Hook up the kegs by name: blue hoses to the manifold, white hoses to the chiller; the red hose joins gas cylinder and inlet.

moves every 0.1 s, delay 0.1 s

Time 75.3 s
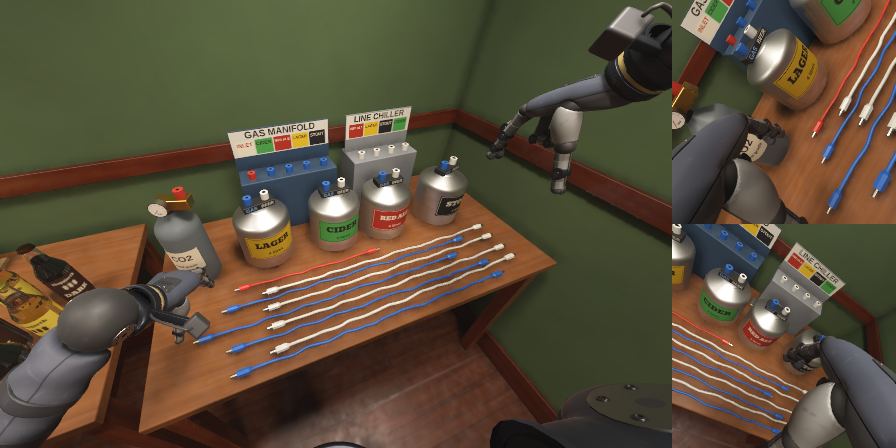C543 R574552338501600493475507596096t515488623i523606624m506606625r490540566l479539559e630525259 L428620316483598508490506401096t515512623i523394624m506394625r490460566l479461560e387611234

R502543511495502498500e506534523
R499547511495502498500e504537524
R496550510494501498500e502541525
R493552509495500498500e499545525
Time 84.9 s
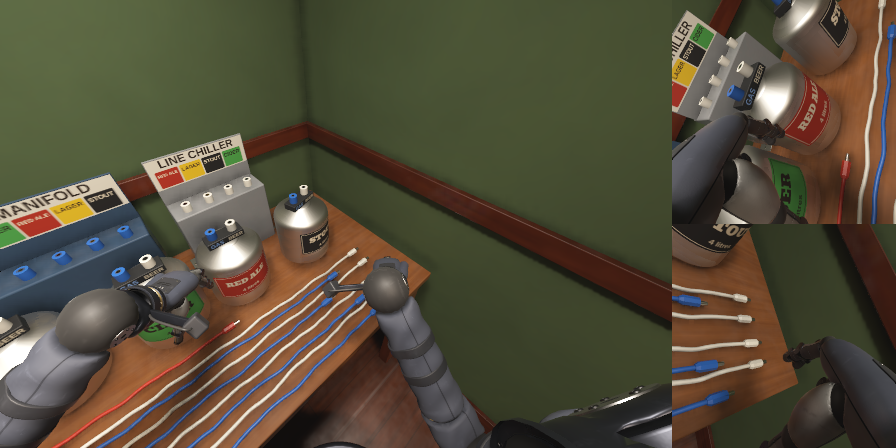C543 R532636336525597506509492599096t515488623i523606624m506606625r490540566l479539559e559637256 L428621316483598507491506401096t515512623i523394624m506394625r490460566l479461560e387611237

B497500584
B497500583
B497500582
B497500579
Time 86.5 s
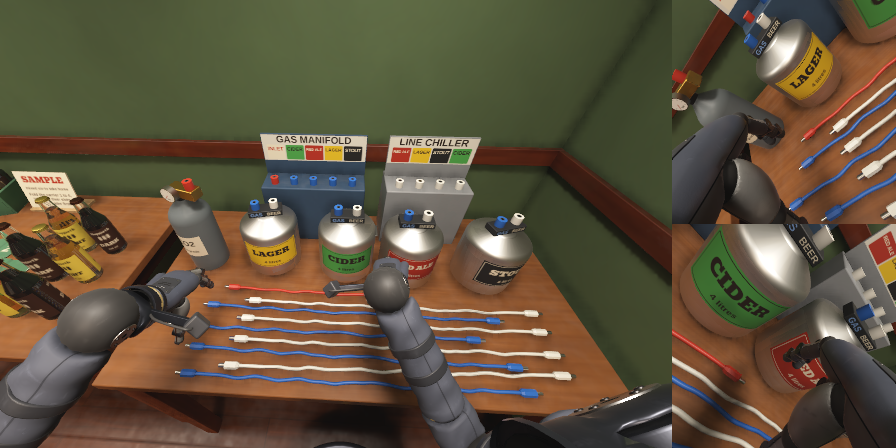C543 R532636337525597506509492599096t515488623i523606624m506606625r490540566l479539559e558637258 L428621316483598507491506401096t515512623i523394624m506394625r490460566l479461560e387611234

R501500500 L501500501 B500500508
hold
hold
hold
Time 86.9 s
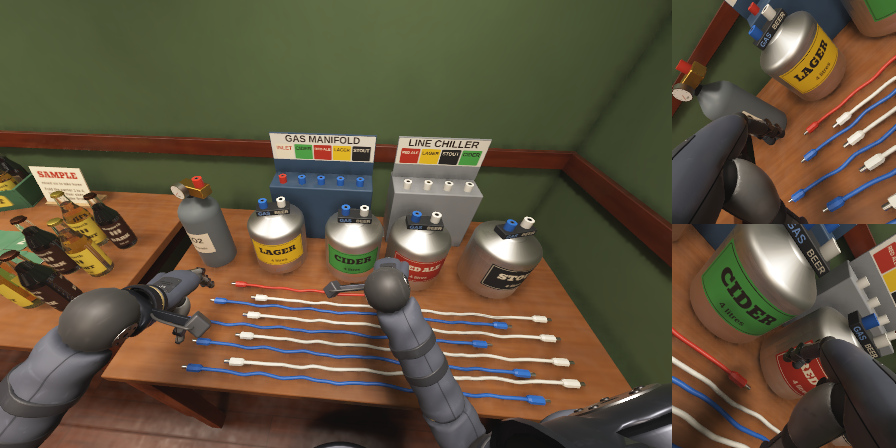C543 R533636336525597506509492599096t515488623i523606624m506606625r490540566l479539559e558637258 L428621316483598507491506401096t515512623i523394624m506394625r490460566l479461560e387611234

L500500500500501500500
hold
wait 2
Rt500508501i500489501m500492500 L500500501t500492501i500511501m500508500
R500501501t500512501i500485501m500488500 L500501502t500488501i500515501m500512500
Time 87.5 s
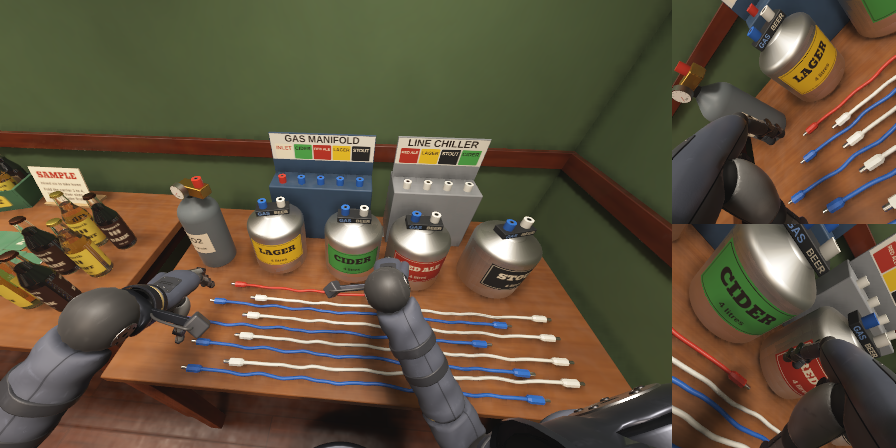C543 R533636336525597506509492599096t515488623i523606624m506606625r490540566l479539559e558637258 L428621316483598507490506401096t515512623i523394624m506394625r490460566l479461560e387611234

R500502502t500513501i500487500m500488500 L500504505t500487501i500513500m500512500
R500504504t500512500i501489500m500488500 L500508511t500488500i501511500m500512500
R500507507t500513500i501488500m500488500e509499506 L500514521499500499500t500487500i501512500m500512500
R499511510t500512500i500488500m500488500e517497511 L500521531t500488500i500512500m500512500
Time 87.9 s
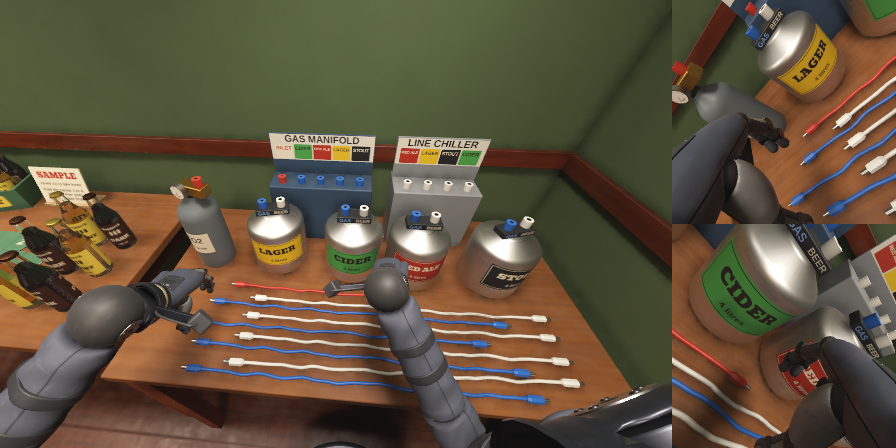C543 R532637337525597506509492599072t515503624i523588625m506592625r490540566l479539559e558637258 L428623319483598507490506401072t515497624i523412625m506409625r490460566l479461560e388612235

R499514512500499499500t500512500i500488500m500488500e519496513 L501526537t500488500i500512500m500512500
R499515513t500510500i500488500m500488500e517496512 L500527540t500490500i500512500m500512500
R499514513t500509500i500490500m500488500e510498509 L500527540t500491500i500510500m500512500
R499514512t500509500m500495500e503499504 L500526540t500491500m500505500
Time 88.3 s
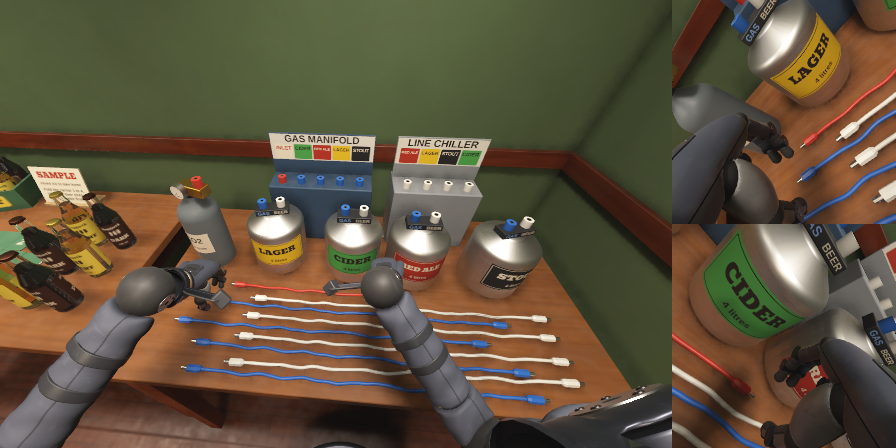C543 R532642342526596506508492599041t515518624i524572626m506576625r490540566l479539559e565636263 L428633334484599506490504401041t515482624i524428626m506425625r490460566l479461560e394615242

R500515512500501501500t500503500m500495500e501500502 L500526539t500497500m500505500
R500515511t500504500i500499500m500496500 L500526538t500496500i500501500m500504500
R500514508t500503499i500498499m500498499 L501525533t500497499i500502499m500502499
R500512504t501515496i499492498m500494497r500501498l500500498 L501522526502500501500t501485496i499508498m500506497r500500498l500500498
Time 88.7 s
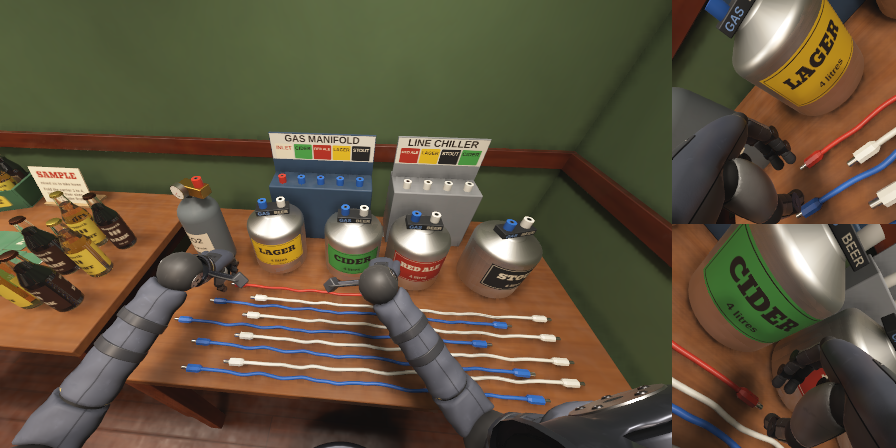C543 R532649347525597505509492599027t515525625i524566625m506567626r490540566l479539559e566636265 L428645351484599506491504401027t515475625i524434625m506433625r490460566l479461560e401616253

R500509501t500504499i500498499m500498499r500501500l500499500 L500517515t500496500i500502500m500502500r500500499l501500500
R500505500t501510498i499496499m500494499r500500498l500500499 L499511506t501490498i499504499m500505499r500500498l500500499
R500502500t499494502i500505501m500502502r500500501l500500501 L499505502t499506502i500495501m500498502r500500501l500500501
L500502500m500497501
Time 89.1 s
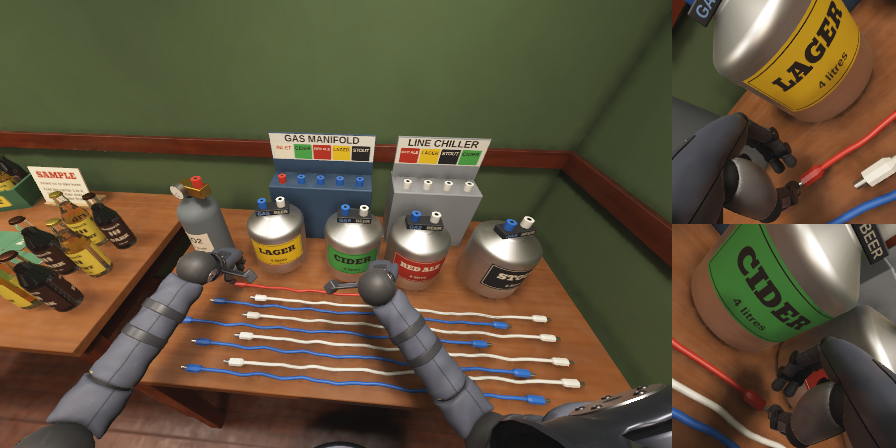C543 R532653349525597506509492599013t516534623i523562624m506563624r490541565l479539559e566636264 L428652359483598507490505401014t516466623i523438624m506437624r490460565l479461559e405616257

Li501496501
hold
R500501500 L500500500
R500505503 L500504503
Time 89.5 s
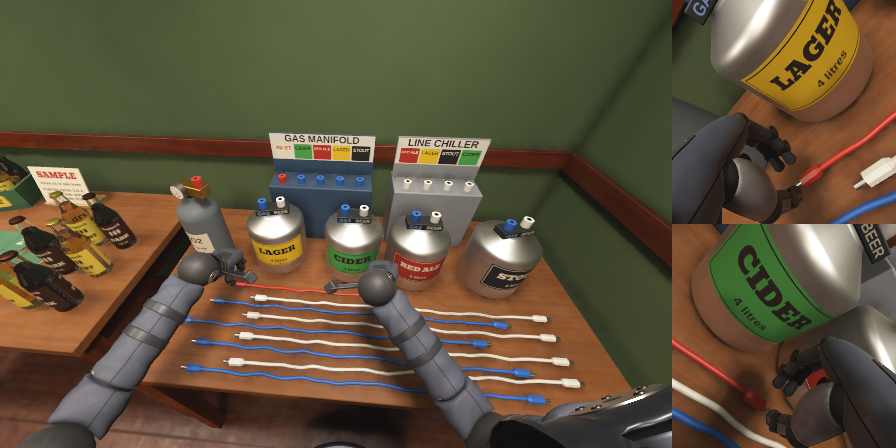C543 R532653349525597506509492599022t515528624i523566625m506565625r490541566l479539559e566636264 L428653359483598507490506401023t515472624i524434625m506434625r490460566l479461559e406617256

R501510506500499500500 L501510506500502500500
R501516508500497500500 L502517507500503500500
R501521507500496500500 L502521507500503500500
R501520504500497500500 L502519505500503500500
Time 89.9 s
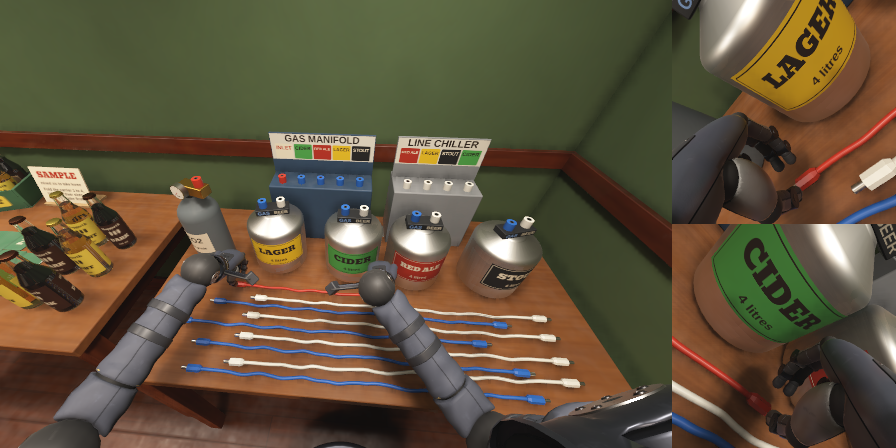C543 R532656351525597506508492599023t515528624i523566625m506565625r490541566l479539559e567636264 L428656360483598508489506401023t515472625i524434625m506434625r490460566l479461559e407617258

R501515502 L501514502
R500511501 L500511500
R500510500 L500510499
R499507500 L500507500
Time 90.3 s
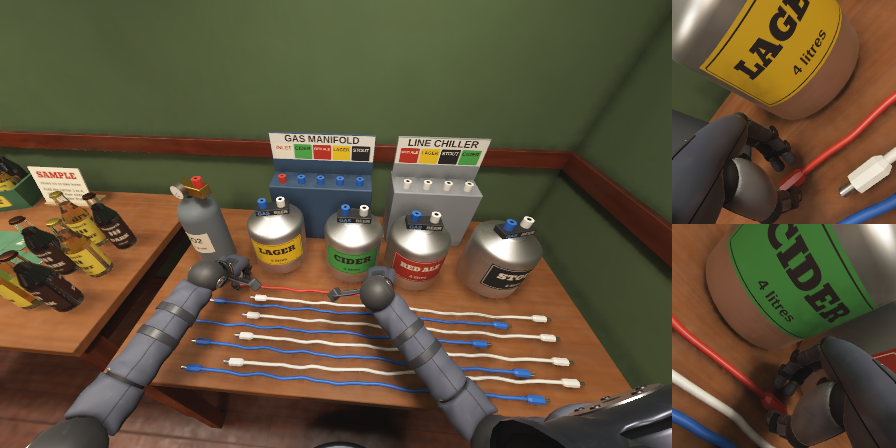C543 R532664353525597506504492600023t515528624i523566625m506565625r490541566l479539559e568636263 L429664362484598508486506401023t515472625i524434625m506434625r490460566l479461559e409618258

R500504500 L500504500
R500502500 L500502500
hold
hold
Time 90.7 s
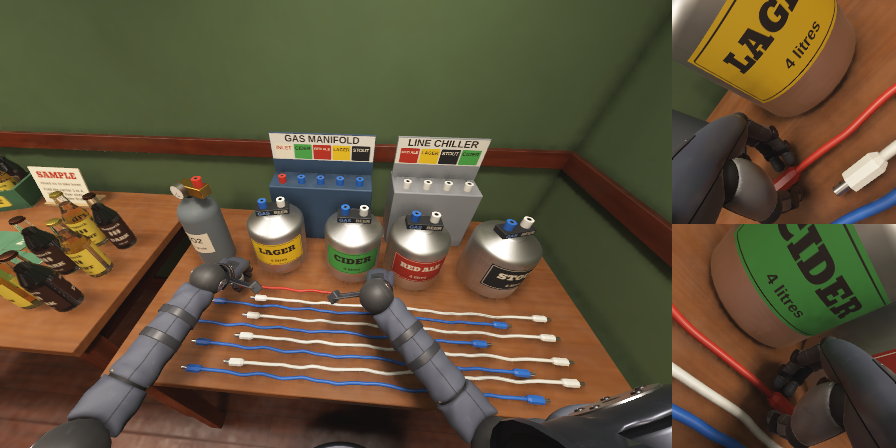C543 R532667353525597506504492600023t515528624i523566625m506565625r490541566l479539559e568636262 L429666362484598508486506401023t515472625i524434625m506434625r490460566l479461559e409618258

hold
R500502500
R500503500
R500503499
Rt501499500
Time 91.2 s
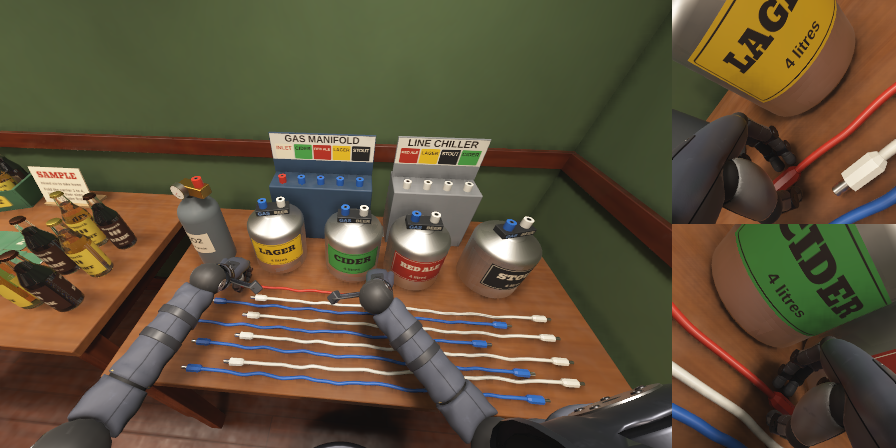C543 R532667353525597507504492600022t514528624i523566625m506565625r490541566l479539559e568636262 L429666362484598508486506401023t515472625i524434625m506434625r490460566l479461559e410618258

hold
Rt502499501
Rt502503501i500498501m500496500 Lt500495500i500504500m500504500
R502501501t501504501i500497501m500495500 Lt500494500i500505500m500505500
R502501501t501505500i500495500m500495500 L500501501t500494500i500505500m500505500
R502501501t501506500i500493500m500495500 Lt500495500i500505500m500505500
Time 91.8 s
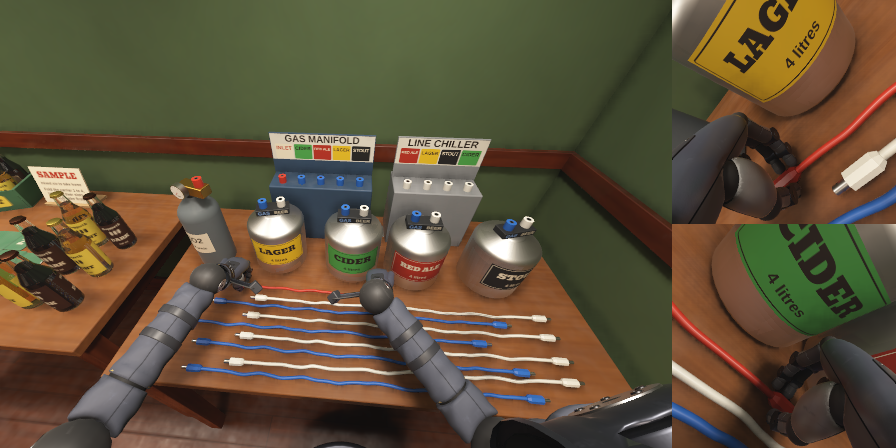C543 R532667353525597506504492600017t514531625i523564626m506561626r490541566l479539559e568636262 L429666362484598508486506401015t515468625i524438625m506438625r490460566l479461559e410618258

Rt501502500i500494500m500499500 Lt501495498i499502499m500502499
Rt501503499i500499499m500498499 Lt502487495i499504498m500504497r500500498l500500498
Rt501511497i499496498m500495498r500500499l500500499 L499501500t502480493i498508497m500507496r500500497
R501501500t502518494i499493497m500492496r500500497l500500497 Lt502480493i498509497m500509496r500500497l501500497
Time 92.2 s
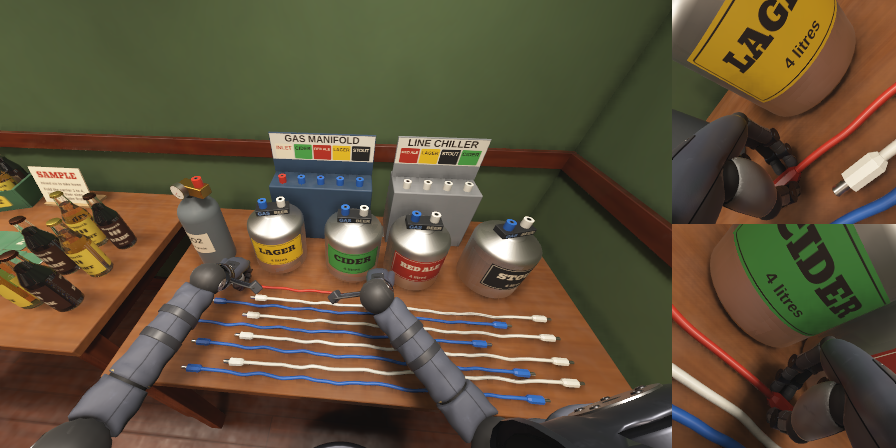C543 R533667353525597507504492600014t514531625i524560626m506560626r490541566l479539559e568636262 L429667362484598508486506401013t515466624i524439625m506439625r490460565l479461558e410618258

Rt503523492i499490497m499490496 Lt502482494i498510497r500500497
Rt502521492m499490495r500500497l501501497 Lr500500497l501499498
Rr500500497 Lr500500497l500500498
R500498500501500501500t502522492i498489496m500489495l501501498 L500498500501499499500t502480492i498511496m499510496r500500497l500500498
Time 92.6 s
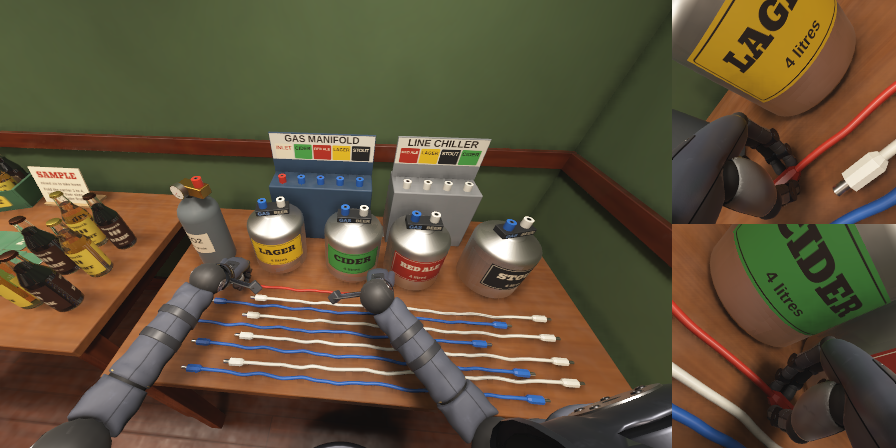C543 R533667353525597507504492600011t515534624i524560626m506560625r490541562l479540556e568636262 L429667362484598508486506401012t515465624i523439625m507439625r490460561l479460555e409618258

R499493500501500502500t502523492m500488495r500500497l500500498 L501494500502498498500l500500498
R497483499503501505500i497488496l500500498 L502487500504496497500t502479492r500499497l500499498
R496473497505502508500t502523491i497489496r500500497l500500498 L503480499507492494500l500499498
R497465495506503509500e502500496 L503474498509489492500
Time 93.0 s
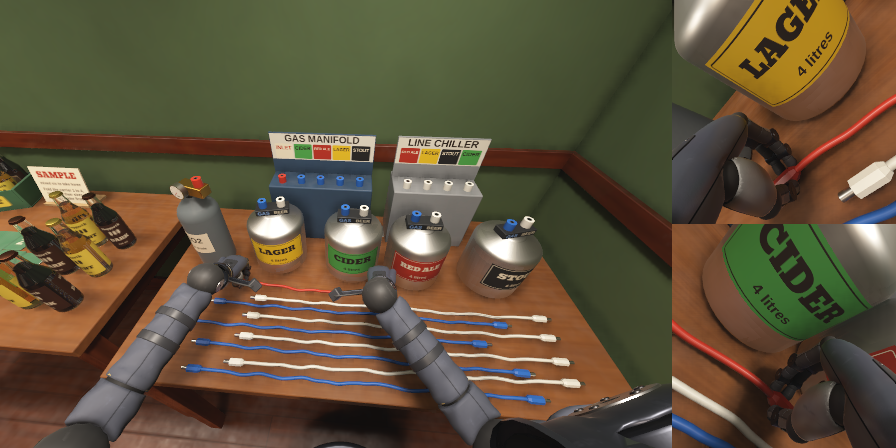C543 R532662352519598510506489599011t515533625i524560626m507560626r491541559l479540553e569636261 L429663362487598512491511401011t515465624i523439625m506439625r491460558l479460553e409619256

R497461495506503510500e502500497 L500472498510488492500r499499499l500499499
R497460496506503511500r499501499l500501499 L498471499511488492500
R497461497506503511500 L497471499511488491500
R496462498506504511500t501516494i499492497m499492496r500501499l500501499e500499505 L496471499510489491500t502480492r500498499
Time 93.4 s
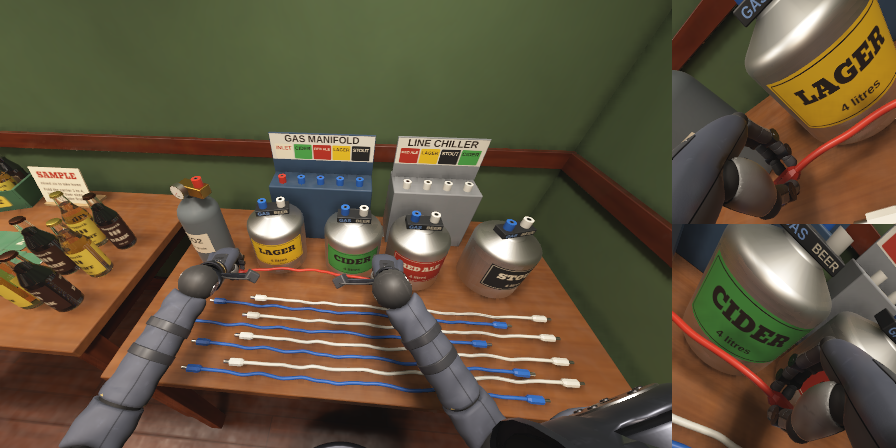C543 R530647351506598517512482598011t515534624i523560626m507559626r490541558l479541552e569636260 L429652362495597524508524403011t515465624i523439625m506439625r490459557l478459551e410623251

R494462499506504511500r500501499e506497513 L494471500510489492500
R492463502506503511500e500498514 L493471500511488492500
R491465505506503512500r500501499e493499514 L492471500511488491500
R489466508506504512500e496497519 L492470500510488491500
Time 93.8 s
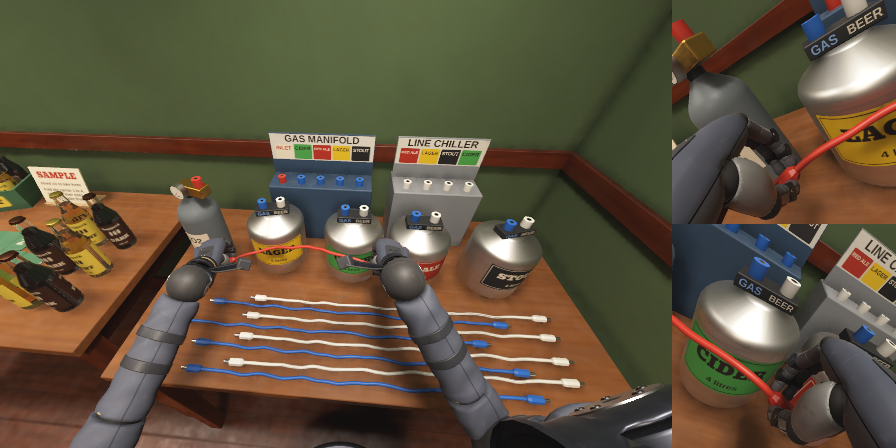C543 R526628352489596527521475594012t515533624i524560625m506559625r490542556l478542551e569635263 L427637362503591541532538413011t515465624i523439625m506439625r490457556l478458551e414626247

R487468510505504512500e494496521 L491470501510488492500
R485470513506503512500e492495522 L492471501511488492500
R484473515506503512500e494494523 L491471501511488492500
R483475518505503512500e490494522 L491470501510489491500e507501504
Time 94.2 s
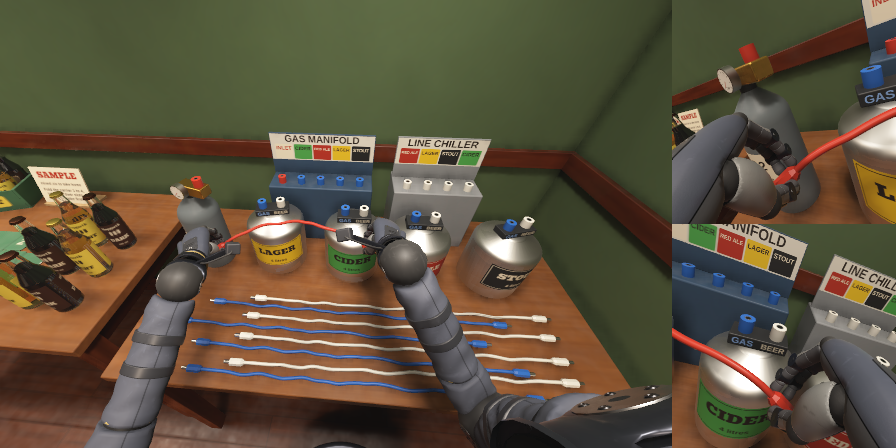C543 R520615357474589537531472591012t515533624i524560625m506559625r490542556l478542551e566634272 L423624363505583556552546428011t515465624i523439625m506439625r490457556l478458551e420629246

R482476521505503513500e490492524 L491470501510489491500e500498505
R480478523505504512500e491491524 L490470501511488492500e499497507
R479480524505504512500e494489525 L491470502511488492500e496496508
R479482526505503512500e493489524 L491470502511488492500e493493510
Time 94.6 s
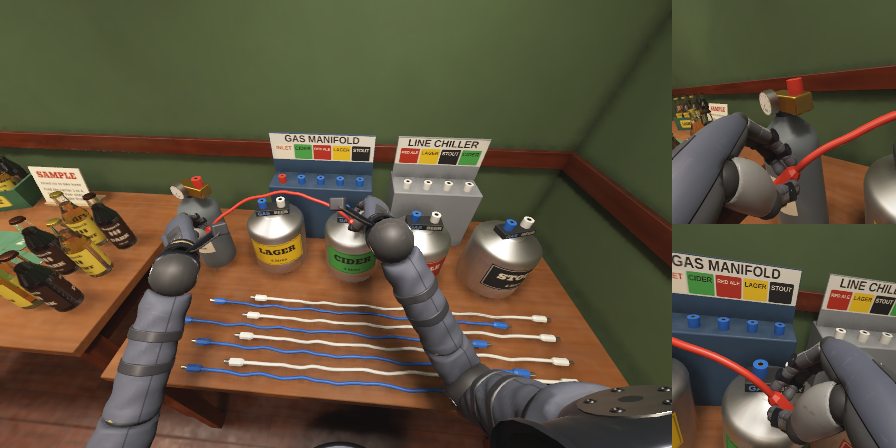C543 R512605365462581544540472587012t515533624i524560625m506559625r490542556l478542551e562630283 L420612364505573568567548443011t515465624i523439625m506439625r490457556l478458551e421629248

R479483528505503511500e494488524 L491470502510489491500e497494512
R478484529504503511500t501518494i498491497e492487522 L491470503510489491500e498493513
R479486530504503511500t502519494m500491497e494486522 L492471503511488491500e500493515
R479488530504503511500t502521493i498490497m500490496e493487521 L492472503511488492500e498491515
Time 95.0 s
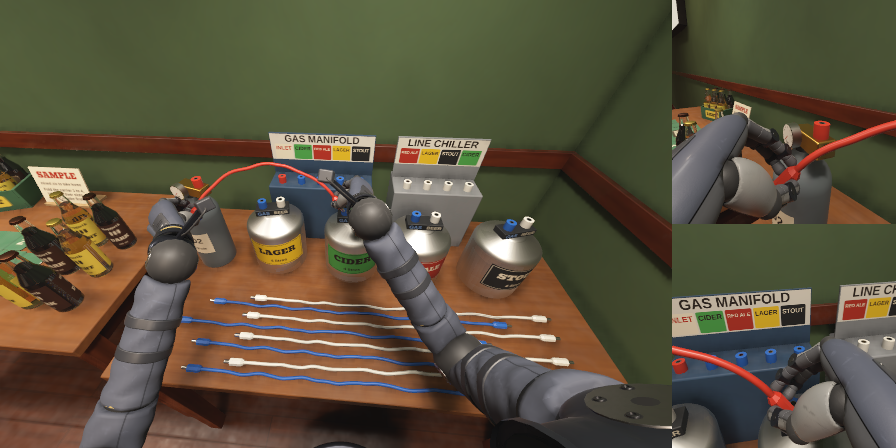C543 R502597378451571551549474583012t515533624i524559625m506559625r490542556l478542551e559625293 L415598366501561579581546464011t515465624i523439625m506439625r490457556l478458551e420626253

R480489531504503511500t502524491i498489496m499489495e493485521 L492472504511489492500e493488517
R479489532504503511500e491485519 L491472505511488491500e496487518
R479490532504502511500e491483520 L492474505510488491500e498487519
R479491533504502511500e493481521 L493475505510489491500e497486519
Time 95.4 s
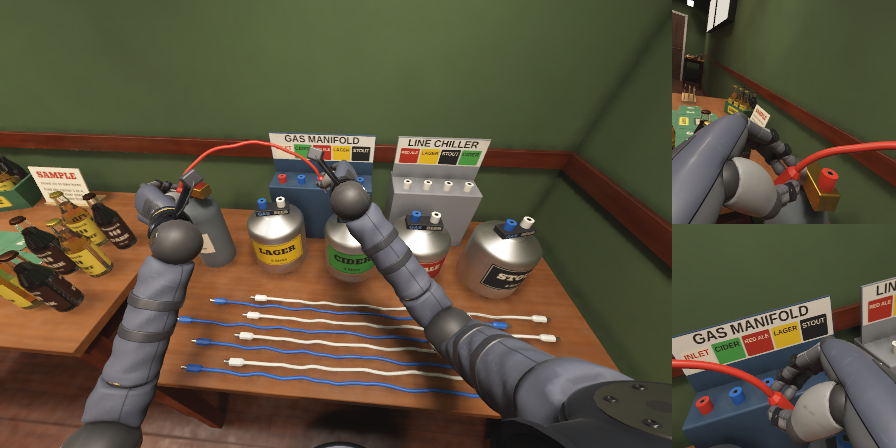C543 R491591394442557558558479579011t514533624i523560625m505559625r490542556l478542551e555618303 L411584368492546589592537490011t515465624i523439625m506439625r490457556l478458551e418621260

R480493533503503511500e494478522 L493476506511489492500t501480493i499511496e497485519
R480494533503503511500e493477521 L493478507511488492500e500484520
R480495534503503511500e491476520 L494481508511488491500e501483520
R481496534504503512500e485478516 L494484510511489491500e502483520
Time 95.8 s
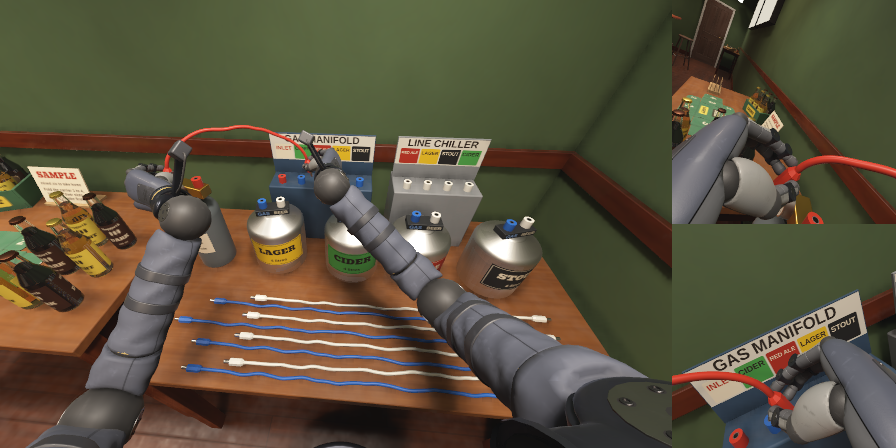C543 R481588409436544562564486576011t514533624i523559625m505559625r490542556l478542551e552609312 L407573371481532593596525512011t514465624i524440625m506439625r490457556l478458551e417614269

R481498534504503512500e477483510 L493487512511489491500e503482519
R482501530503503511500 L494492512510489492500e502483518
R485502524503502510500 L495497511509491493500e501484515
R489504517502502508500 L496501509506493495500e501488510
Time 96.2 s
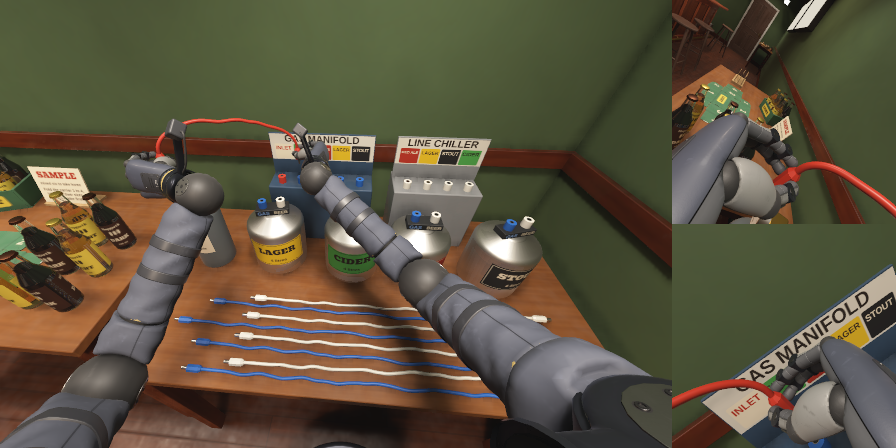C543 R474586421432531567568492573011t514533624i523559625m505559625r490542556l478542551e543601317 L404568375470522593595511528011t513465624i524440625m506439625r490457556l478458551e418607277

R493505510501501505500 L497502507503496497500t504479492i498509497
R496504504 L499502505502499498500
hold
R500500500 L500500500500500500500
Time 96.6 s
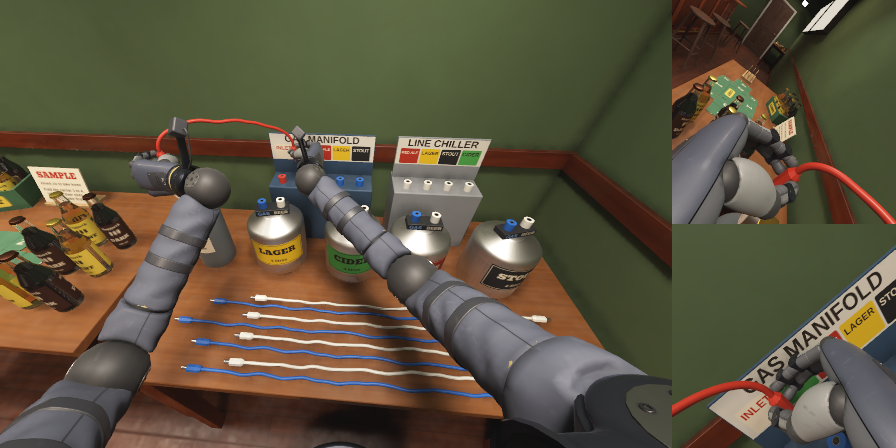C543 R470588427431524568569496572011t514533624i523559625m505559625r490542556l478542551e537598318 L403569379465517592594503535011t513465624i524440625m506439625r490457556l478458551e419603280

hold
L500500500
R497501499 L502501502t505479492m499511495
R493502497 L506502505
R487505495 L511504509
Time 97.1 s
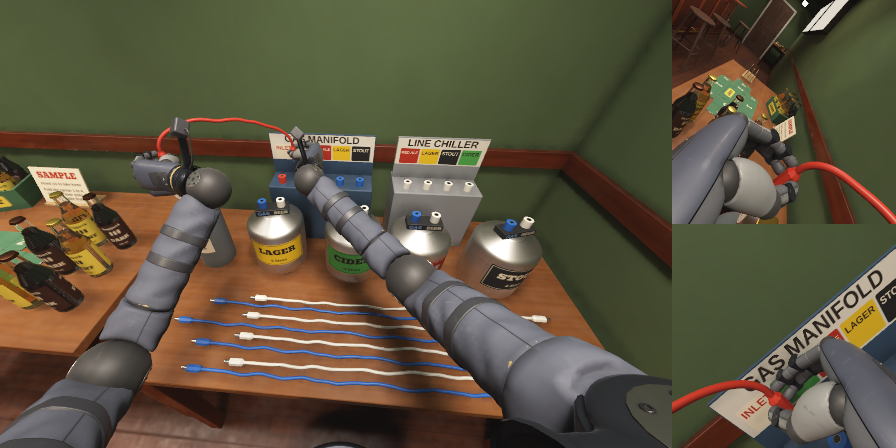C543 R469588427431524568569496572011t514533624i523559625m505559625r490542556l478542551e536598318 L403569380465518592594503535011t513465624i524440625m506439625r490457556l478458551e419603280

R481509492501501499500 L515508514
R480513492 L516512515
R483517493e491501497 L514516512501500499500
R488516495e497499500 L509517508
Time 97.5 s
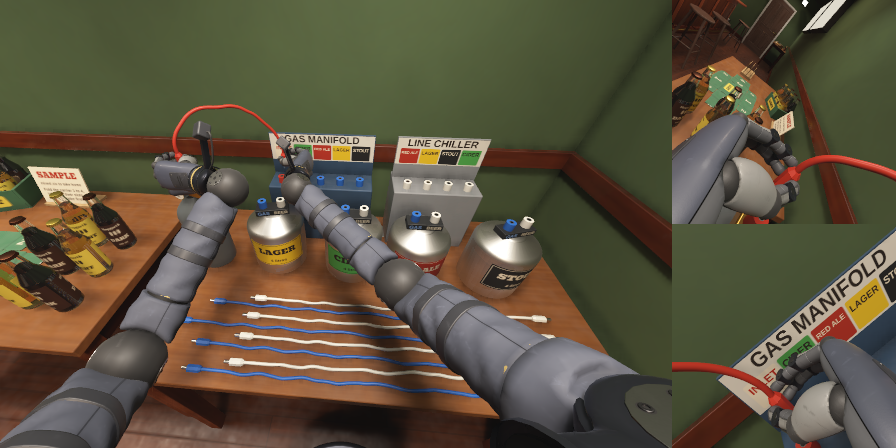C543 R462592424432524569570495571011t514533624i523559625m505559625r490542556l478542551e531599316 L409573385465517592593503535011t514465624i524440625m506439625r490457556l478458551e425602283

R494511498e500498500 L505513504
R499508499e502499500 L502509501
R500507499 L501506499
R500506499500499499500 L500505499
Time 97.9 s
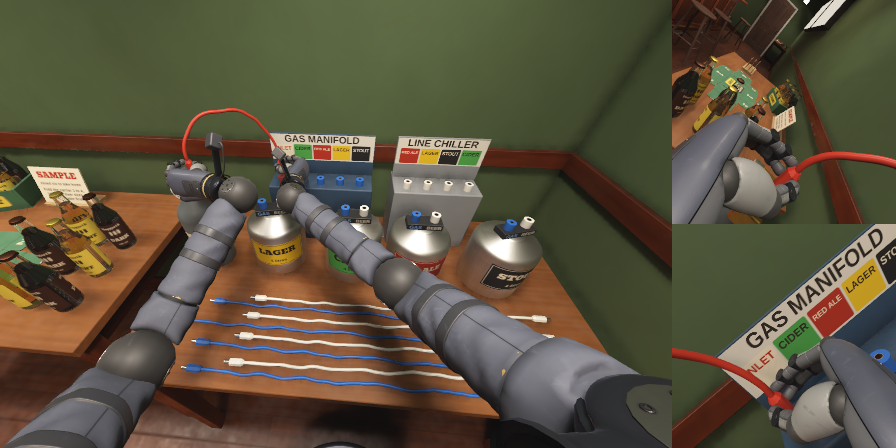C543 R459598423432524569570495571011t514533624i523559625m505559625r490542556l478542551e530598316 L411579387465517592593502535011t514465624i524440625m506439625r490457556l478458551e427603283

R500505500 L499505500
R500504500500500500500 L500504500
hold
Rt503523492i498488496 L500502501
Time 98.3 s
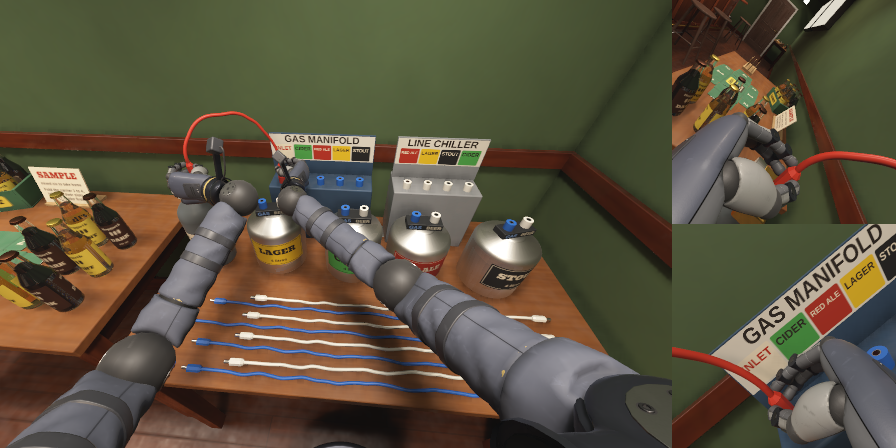C543 R459599423431524569570494572011t514534624i523560625m505560625r490542556l478542551e530599316 L411580387465517592594502535011t514465624i524439625m506439625r490457556l478458551e427604283

L500502501
R500502501
R500503501t503530487i498484493m500485492 L500503501t505473488i498514494m500514493
R500505501t506543476i496476488m499478487 L500506502t507460477i496522490m499520489
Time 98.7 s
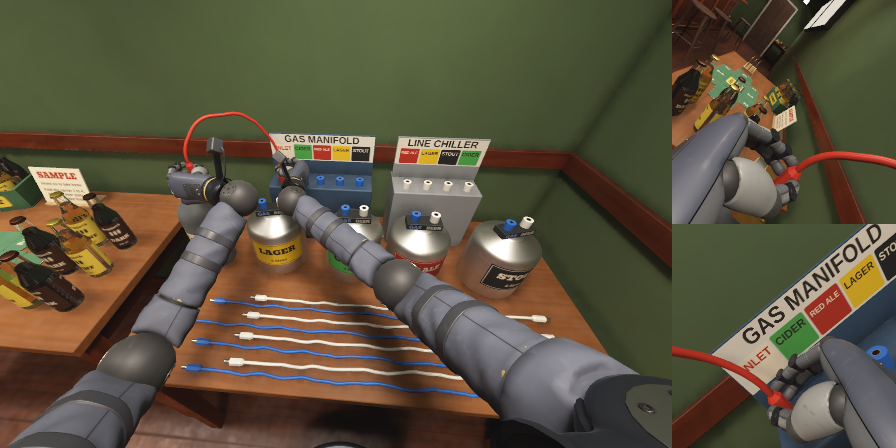C543 R459600423431524569570494571011t515534624i523560626m505559625r490542556l478542551e530599316 L411580387465517592594502535011t515465624i524439625m506439625r490457556l478458551e427604283

R499508501t506544474i496476488m499477487 L500509502499500500500t507458475m499521488
R499510501t507546473i495477489 L500511503i496524489m497522488
R498511502e500499501 L500513504
Re501499501 L501511504t507459476i497525488
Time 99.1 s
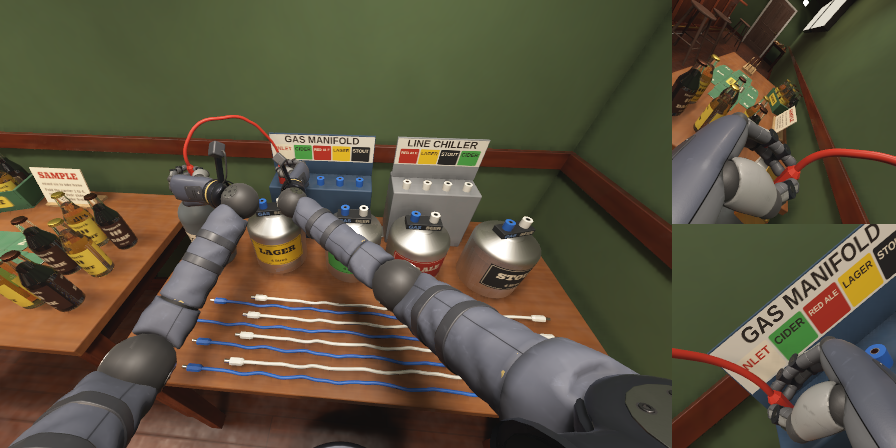C542 R459601423432523569570494571010t515535624i523560625m506559625r490542556l478542551e529599316 L411582388464516592593503536009t515463623i524439625m504440624r490457556l478458551e427604284

R498507502 Lt506458474i495524489
hold
L500507504
hold
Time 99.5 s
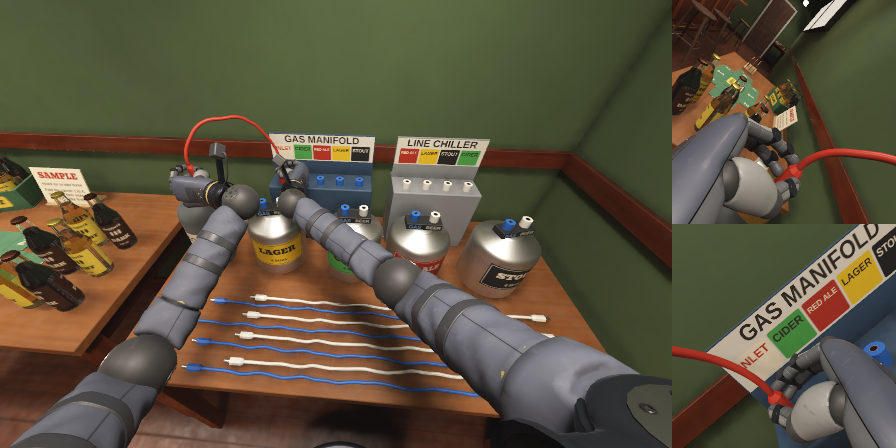C542 R459601424432523569570494571010t515535624i522560625m506560625r490542556l478542551e529598317 L411583388464516592593503536009t517463623i526439625m504440624r490457556l478458551e427605283

hold
R498506502499500499500t508547471i497474488m499475486 L500506504498500500500t506456471i493526488m501524487
R498505501499500498500t508547469i496473487m499475485 L501505504497500500500t506455471
R497508501499500498500 L501508505498501500500
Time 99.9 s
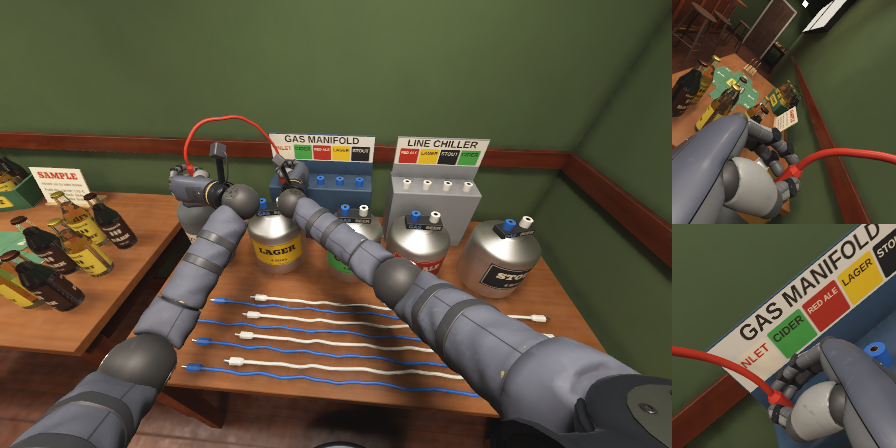C543 R459601423432524569570493571010t515535624i523560626m505560625r490542556l478542551e530598317 L411583388464517592593504536009t517463623i527439625m505440624r490457556l478458551e427605283

R497511502t508548469m499474485e499497501 L501511505
R497512502e499497501 L500513505
R497513503 L500514507
R496513504 L499514507
